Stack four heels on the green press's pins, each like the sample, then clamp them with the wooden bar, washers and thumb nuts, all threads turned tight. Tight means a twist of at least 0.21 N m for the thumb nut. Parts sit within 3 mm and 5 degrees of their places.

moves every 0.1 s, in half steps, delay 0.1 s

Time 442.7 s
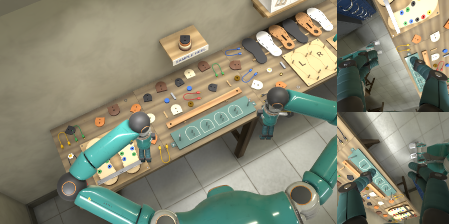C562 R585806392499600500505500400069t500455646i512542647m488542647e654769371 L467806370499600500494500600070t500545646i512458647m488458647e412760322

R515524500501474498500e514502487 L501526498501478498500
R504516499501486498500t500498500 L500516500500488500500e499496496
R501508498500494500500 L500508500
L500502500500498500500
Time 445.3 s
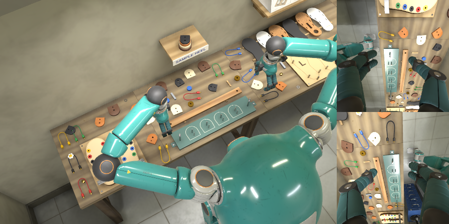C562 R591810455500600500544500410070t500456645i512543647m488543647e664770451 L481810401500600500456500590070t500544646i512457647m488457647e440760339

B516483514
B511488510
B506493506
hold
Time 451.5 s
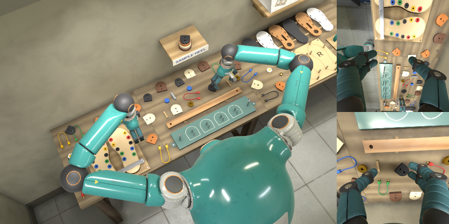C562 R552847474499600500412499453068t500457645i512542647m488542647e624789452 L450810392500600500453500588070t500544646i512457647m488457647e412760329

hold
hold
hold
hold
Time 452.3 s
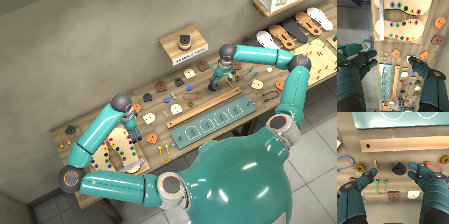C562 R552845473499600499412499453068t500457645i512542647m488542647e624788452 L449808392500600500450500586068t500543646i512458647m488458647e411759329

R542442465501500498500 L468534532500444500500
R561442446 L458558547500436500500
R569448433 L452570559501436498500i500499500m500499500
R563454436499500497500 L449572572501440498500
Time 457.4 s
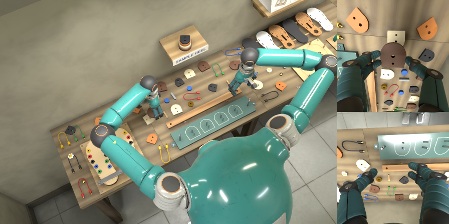C562 R571830454500600500412500452068t500457645i512542647m488542647e644773440 L474849435500600499462501592052t500535645i512466646m488467647e430781378

L602490475498566499500
L602490475498566499500
L602490475500566500500
L600490474500566500500
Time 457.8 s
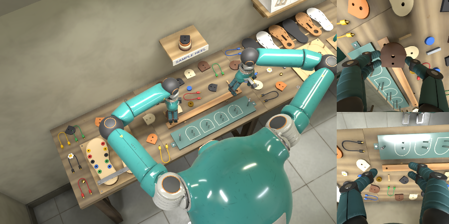C562 R571830454500600500412500452068t500457645i512542647m488542647e644773440 L497847430500600499511501599052t500535645i512466646m488467647e439781386

L597492475498566499500
L596494476498568499500
L591498478498570499500
L582502479498570499500e560496532
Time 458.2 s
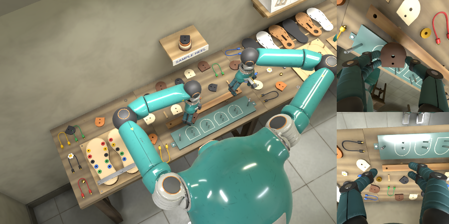C562 R571830454500600500412500452068t500457645i512542647m488542647e644773440 L518845424499600498559502581052t500535645i512466646m488467647e452781395

L563508484499560497500
L542514487499548497500
L523512494501532498500
L508512498500518500500
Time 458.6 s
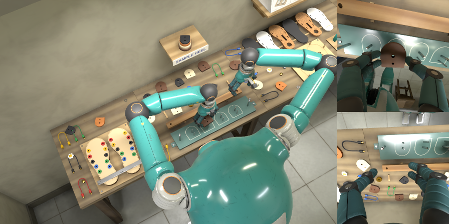C562 R571830454500600500412500452068t500457645i512542647m488542647e644773440 L530847421500600498587501549052t500535645i512466646m488467647e460781398

L502506501500508500500
L500502500
hold
hold
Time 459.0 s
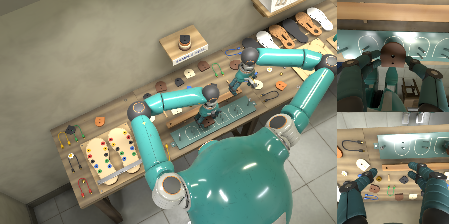C562 R571830454500600500412500452068t500457645i512542647m488542647e644773440 L531848421500600498590501544052t500535645i512466646m488467647e460782399

hold
L502508501
L503514502
L503516502
L501512503
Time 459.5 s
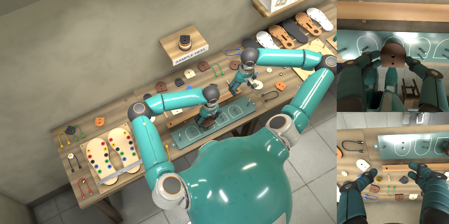C562 R571830454500600500412500452068t500457645i512542647m488542647e644773440 L532850421500600498590501544052t500535645i512466646m488467647e461783399

L499508502
L500506500
L501506498
L500508500
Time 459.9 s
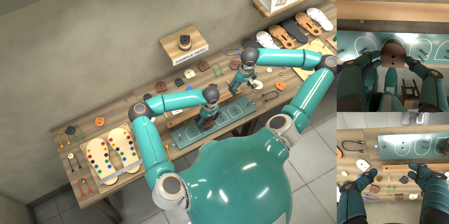C562 R571830454500600500412500452068t500457645i512542647m488542647e644773440 L532852421500600498590501544052t500535645i512466646m488467647e461784399

L500512500
L500516500
L500520500
L500522500502500501500
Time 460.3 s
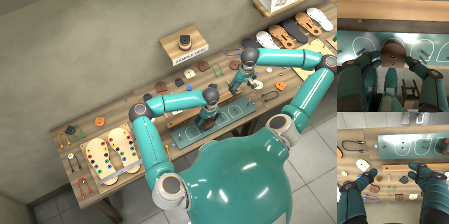C562 R571830454500600500412500452068t500457645i512542647m488542647e644773440 L532855421500600498590501544052t500535645i512466646m488467647e461786399

L500526500
L500528500t500492499i500506499m500506499
L500520500t500497500i500502500m500502500
L500508500t500501500i500499500m500499500
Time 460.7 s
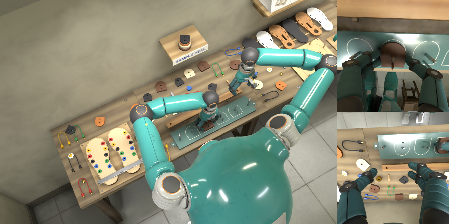C562 R571830454500600500412500452068t500457645i512542647m488542647e644773440 L532861421499600499590501544052t500536645i512466646m488467647e462789399

Lt500502500i500498500m500498500
Lt500503500i500497500m500497500
Lt500503500i500497500m500497500
Lt500503500
L500500500t500504500
L500490500
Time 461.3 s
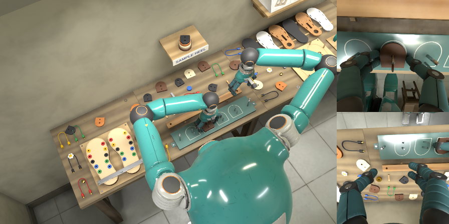C562 R571830454500600500412500452068t500457645i512542647m488542647e644773440 L532861421499600499590501544059t500538645i512462646m488463647e462789399

L497472501t500505500i500497500m500496500
L491438506500504500500t500502500
L479420517503510502500
L450448544512518503500
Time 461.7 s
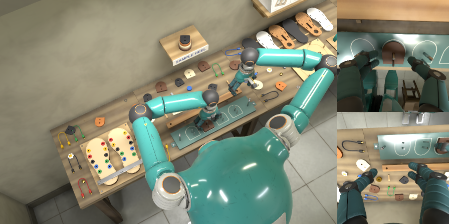C562 R571830454500600500412500452068t500457645i512542647m488542647e644773440 L530852422499600499591501542065t500543645i512460646m488460647e460782398

L420492572520522506500
L408512588522518507500
L409512593521516509500
L411510593519514507500
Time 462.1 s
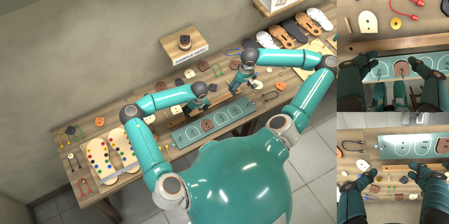C562 R571830454500600500412500452068t500457645i512542647m488542647e644773440 L513849439496599514596500529066t500542645i512459646m488459647e450781394

L411510593519512507500
L410508594517512506500t500496500i500503500m500503500
L411506597516512508500t500494500i500504500m500504500
L413508598516512508500t500496500i500503500m500503500
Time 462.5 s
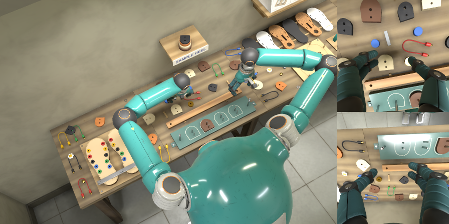C562 R571830454500600500412500452068t500457645i512542647m488542647e644773440 L493851460493596527598502520064t500541645i512460646m488460647e446783391

L419512593515512507500t500501500i500499500m500499500
L432518575512510508500t500504500i500497500m500497500
L451520557508508505500
L474520533505504503500
